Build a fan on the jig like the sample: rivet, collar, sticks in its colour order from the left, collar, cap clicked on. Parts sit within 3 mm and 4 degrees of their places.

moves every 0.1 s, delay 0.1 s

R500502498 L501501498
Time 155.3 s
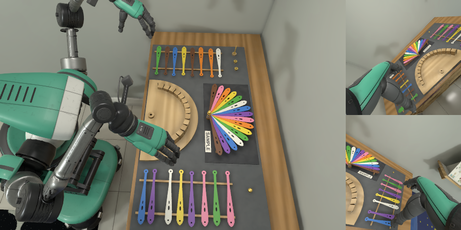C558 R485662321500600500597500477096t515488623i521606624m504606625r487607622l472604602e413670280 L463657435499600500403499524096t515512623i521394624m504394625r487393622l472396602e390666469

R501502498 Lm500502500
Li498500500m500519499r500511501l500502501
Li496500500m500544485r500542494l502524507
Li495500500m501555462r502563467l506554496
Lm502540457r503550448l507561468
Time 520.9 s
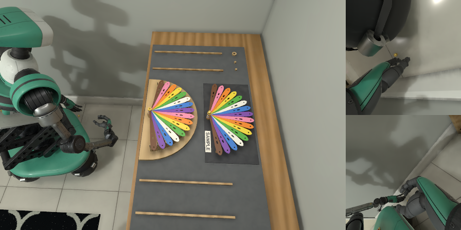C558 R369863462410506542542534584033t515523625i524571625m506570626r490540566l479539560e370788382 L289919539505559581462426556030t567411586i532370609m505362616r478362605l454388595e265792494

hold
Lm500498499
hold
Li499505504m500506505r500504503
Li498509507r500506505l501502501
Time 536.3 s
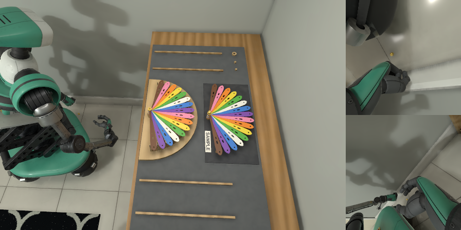C558 R369863462410506542542534584033t515523625i524571625m506570626r490540566l479539560e370788382 L285919546503557582465423554000t537434602i516458571m505461570r490463560l478463554e265792498

Lt529481488i518414539m500421555r494452562l492479546
Lt521480484i516405502m501390516r488395534l477434542
Lt513489487i504435474m501413483r488396495l474418511
Lt504494493i499475480l482440485
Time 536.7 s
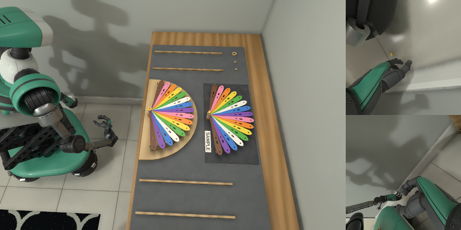C558 R369863462410506542542534584033t515523625i524571625m506570626r490540566l479539560e370788382 L285919546503557582465423554039t567414589i536362602m506358613r479371612l458405604e265792498

Lt502498498i498491491m500486486r498481482
Lm500493492l498490490
Li501499499l498494493
Lt499500500
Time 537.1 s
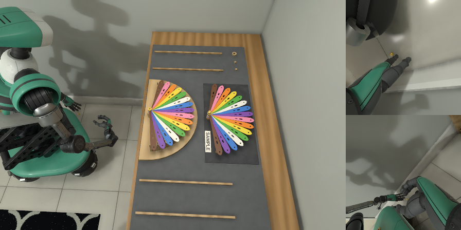C558 R369863462410506542542534584033t515523625i524571625m506570626r490540566l479539560e370788382 L285919546503557582465423554048t569412587i534354594m506344598r478353595l451377583e265792498

L500501500
L500504499
L503509496499500500500
L502510498
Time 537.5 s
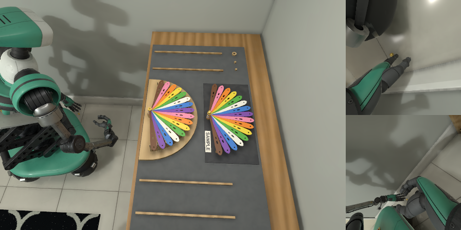C558 R369863462410506542542534584033t515523625i524571625m506570626r490540566l479539560e370788382 L285921545503557582465424554049t569412587i535354593m506343598r478353595l451377583e267792501

L499509500
L497506503501500501500
L499503503
L501501500500500500500
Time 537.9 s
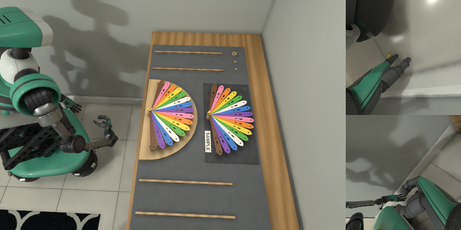C558 R369863462410506542542534584033t515523625i524571625m506570626r490540566l479539560e370788382 L285923546503556583465423554049t569413587i535354593m506343598r478353595l451377583e277793507

L501501495499500499500
L502501491
L502501490499500499500
L502500490
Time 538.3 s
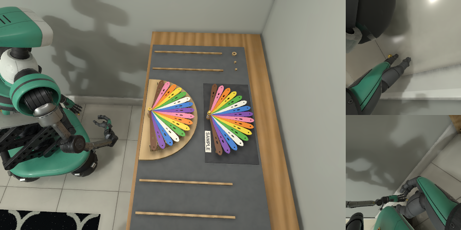C558 R369863462410506542542534584033t515523625i524571625m506570626r490540566l479539560e370788382 L285924543503557582464424554049t569413587i535354593m506343598r478353595l451377583e277793506

L501500492500500499500
L500500494500500499500
L501499496
L500496499
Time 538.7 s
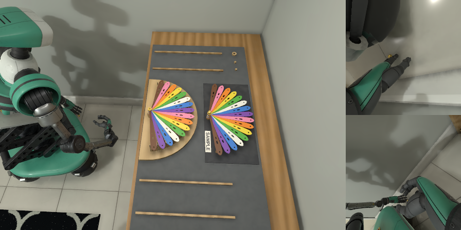C558 R369863462410506542542534584033t515523625i524571625m506570626r490540566l479539560e370788382 L286924540504557582464425555049t569413587i535354593m506343598r478353595l451377583e275793504

L500493499
L499490502500500499500
L499490503
L498491504
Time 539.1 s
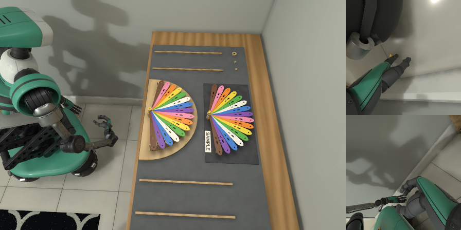C558 R369863462410506542542534584033t515523625i524571625m506570626r490540566l479539560e370788382 L285921541504558582463425555049t569413587i535354593m506343598r478353595l451377583e266792500

L499495502
hold
hold
L502500498
L503501497499500499500
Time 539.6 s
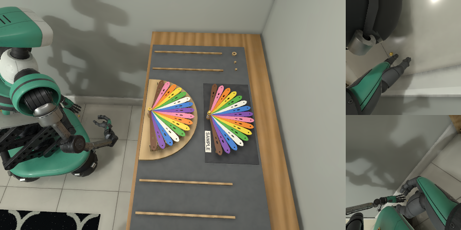C558 R369863462410506542542534584033t515523625i524571625m506570626r490540566l479539560e370788382 L285919541504557582463425555049t569413587i535354593m506343598r478353595l451377583e264791498

L506502495
L508503494499500499500
L510504491498500498500
L509503492
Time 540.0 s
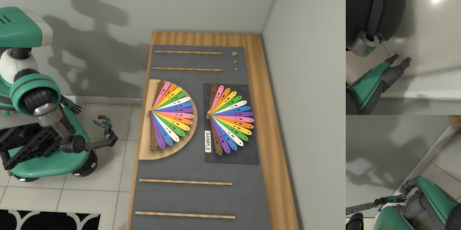C558 R369863462410506542542534584033t515523625i524571625m506570626r490540566l479539560e370788382 L288920539505559581462426556049t569413587i535354593m506343598r478353595l451377583e266792499

L506502495499500499500
L504502496499500499500
hold
L501500500
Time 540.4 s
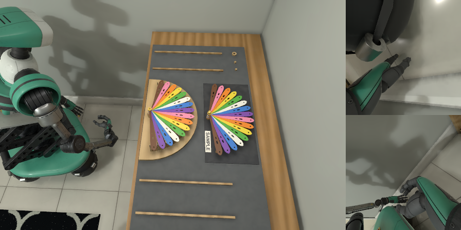C558 R369863462410506542542534584033t515523625i524571625m506570626r490540566l479539560e370788382 L290922537506560580461428557049t569413587i535354593m506343598r478353595l451377583e267792500

L500500500
L500502499
L501505499
L501506499
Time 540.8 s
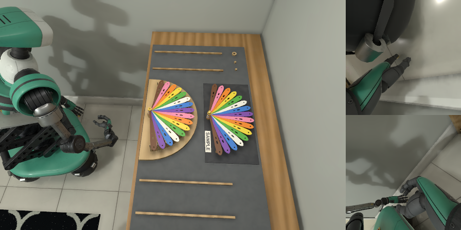C558 R369863462410506542542534584033t515523625i524571625m506570626r490540566l479539560e370788382 L290922536506560580461428557049t569413587i535354593m506343598r478353595l451377583e269793502

L500507498499500500500
L499506500
L500504503500500500500
L501501504
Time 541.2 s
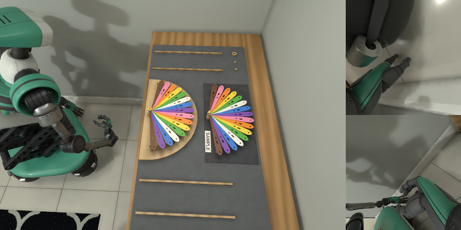C558 R369863462410506542542534584033t515523625i524571625m506570626r490540566l479539560e370788382 L290925536507560579461428558049t569413587i535354593m506343598r478353595l451377583e279794505

L501500502
hold
hold
hold
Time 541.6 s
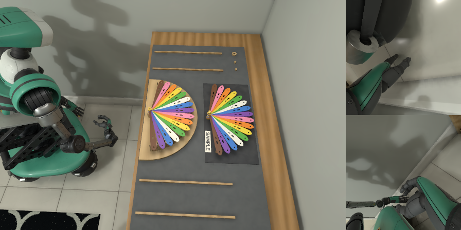C558 R369863462410506542542534584033t515523625i524571625m506570626r490540566l479539560e370788382 L291925537506560580461428558049t569413587i535354593m506343598r478353595l451377583e280794505

hold
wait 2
L501500501501502500500
L503500501501504500500
L503499502500504500500
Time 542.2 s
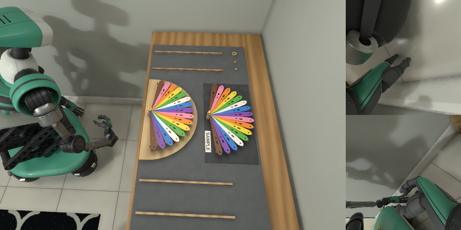C558 R369863462410506542542534584033t515523625i524571625m506570626r490540566l479539560e370788382 L291925537508560580462428558049t569413587i535354593m506343598r478353595l451377583e282794505

L502499502500503500500
hold
hold
hold
L499499497500499500500
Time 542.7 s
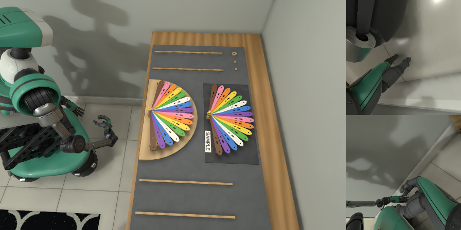C558 R369863462410506542542534584033t515523625i524571625m506570626r490540566l479539560e370788382 L292925538511560579464428559049t569413587i535354593m506343598r478353595l451377583e281794505

L499496497500498500500
L498493497500496500500
L498490502501496500500e469495492
L498490502502497500500
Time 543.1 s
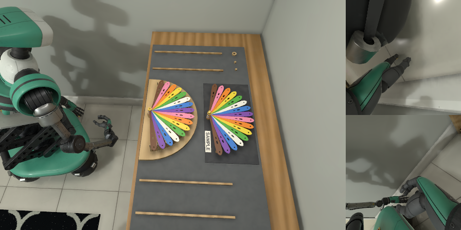C558 R369863462410506542542534584033t515523625i524571625m506570626r490540566l479539560e370788382 L291923537507560580462428558049t569413587i535354593m506343598r478353595l451377583e270793503

L498492502502498500500
L498496500
L499498500
hold
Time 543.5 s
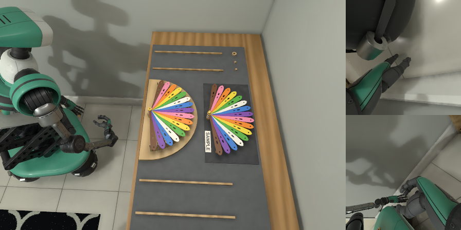C558 R369863462410506542542534584033t515523625i524571625m506570626r490540566l479539560e370788382 L290921537505558581460427555049t569413587i535354593m506343598r478353595l451377583e266792500

hold
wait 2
B499499500
B498496500
B498494500
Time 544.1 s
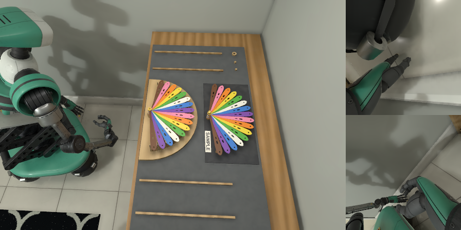C558 R369863462410506542542534584033t515523625i524571625m506570626r490540566l479539560e370788381 L290921537505558581460427555049t569413587i535354593m506343598r478353595l451377583e266792499

hold
hold
hold
hold
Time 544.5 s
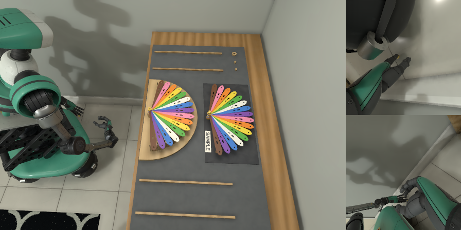C558 R369863461410506542542534584033t515523625i524571625m506570626r490540566l479539560e370788380 L291921536505558581460427555049t569413587i535354593m506343598r478353595l451377583e266792498

hold
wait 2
L500500500
L501501500501501501500
L501501501
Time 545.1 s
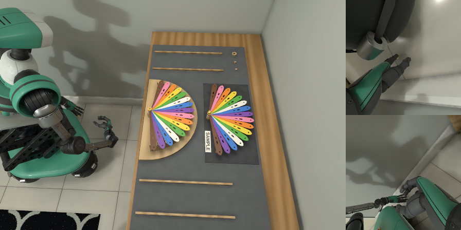C558 R369863461410506542542534584033t515523625i524571625m506570626r490540566l479539560e370788380 L291921536505558581460427555049t569413587i535354593m506343598r478353595l451377583e267792498

L501501501501501501500
hold
hold
hold
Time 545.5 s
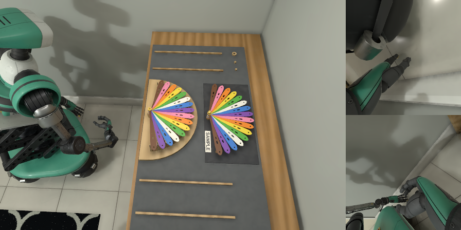C558 R369863461410506542542534584033t515523625i524571625m506570626r490540566l479539560e370788380 L291921536506557582462425555049t569413587i535354593m506343598r478353595l451377583e268792499

L500502499
L501504498
L500506500
L500507499
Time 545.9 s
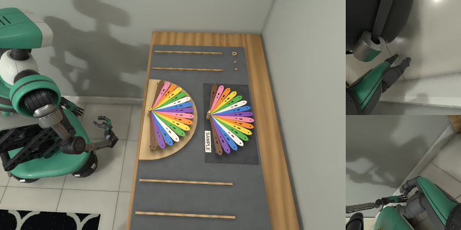C558 R369863461410506542542534584033t515523625i524571625m506570626r490540566l479539560e370788380 L291922536505557582462425555049t569413587i535354593m506343598r478353595l451377583e271793501

L499506501
L500504501
L500502502
hold
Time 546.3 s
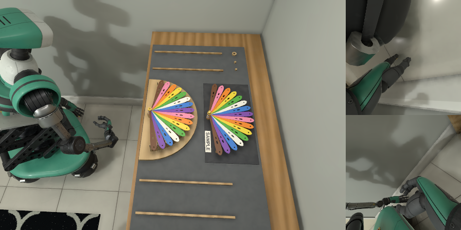C558 R369863461410506542542534584033t515523625i524571625m506570626r490540566l479539560e370788380 L291924536506557582462425555049t569413587i535354593m506343598r478353595l451377583e280794503

hold
hold
L500500500
hold
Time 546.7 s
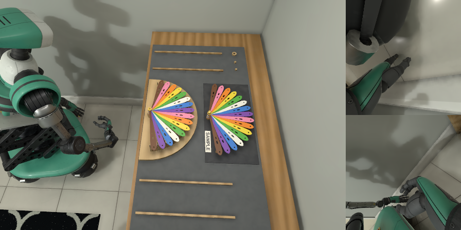C558 R369863461410506542542534584033t515523625i524571625m506570626r490540566l479539560e370788380 L291925536505557582462425555049t569413587i535354593m506343598r478353595l451377583e281794503

L500500500
hold
Le508501499
L500500500
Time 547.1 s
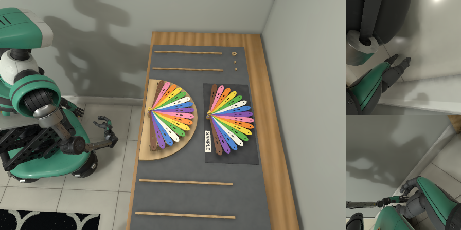C558 R369863461410506542542534584033t515523625i524571625m506570626r490540566l479539560e370788380 L291925536506557582462425555049t569413587i535354593m506343598r478353595l451377583e282794502

hold
L498500499e504500499
hold
hold
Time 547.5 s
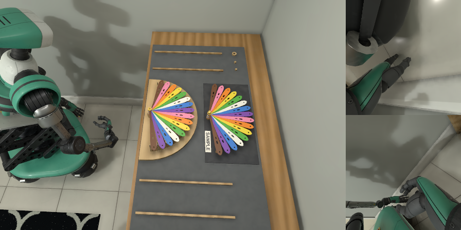C558 R369863461410506542542534584033t515523625i524571625m506570626r490540566l479539560e370788381 L291925536505557582462425555049t569413587i535354593m506343598r478353595l451377583e284794502

hold
Lt502503501i499501501
Lt511527514i496504505m500503503
Lt501565529i491507508m499511508r503501501l503499499
Lt471594528i489513511m499520510r507508506l508498500
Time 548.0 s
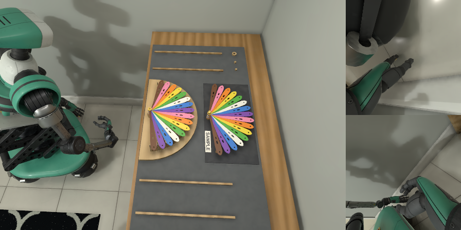C558 R369863461410506542542534584033t515523625i524571625m506570626r490540566l479539560e370788380 L291925536505557582462425555072t578440602i530358598m505348602r478354596l452377583e284794502

Lt439594506i491512509m499520506r509515509l514498500
Lt446562492i496508505m501511502r507512506
Lt470530487i496503502m503505500r503504500l509499499
Lt490510493i495502501m504505500r501502500l505499499
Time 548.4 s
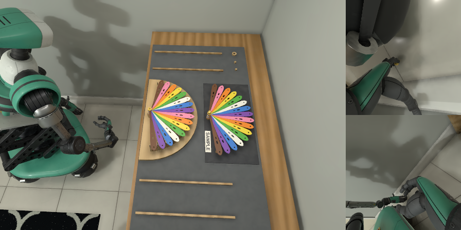C558 R369863461410506542542534584033t515523625i524571625m506570626r490540566l479539560e370788380 L291925536505557582462425555096t518533611i526370607m501366608r487368605l466376584e284794502

Lt498504496m504506500
Lt498501497i494500499m505505500
Lt499500499i497499499m503500500
Lt513491506i497498499m503497501
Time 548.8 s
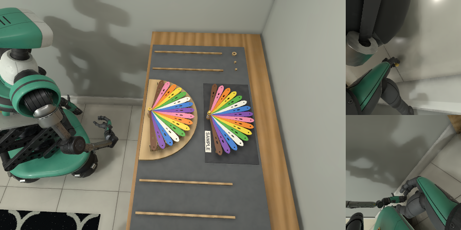C558 R369863461410506542542534584033t515523625i524571625m506570626r490540566l479539560e370788380 L291925536505557582462425555096t515536606i526371607m501372608r488369605l469375583e284794502

Lt545464510i498494497m502490500r499498499
Lt564431499i500489493m502485498r498493497l498501501
Lt551405476i500492494m503484497r496491497l494502502
Lt508400461i501494494m503485494r496489494l492502502
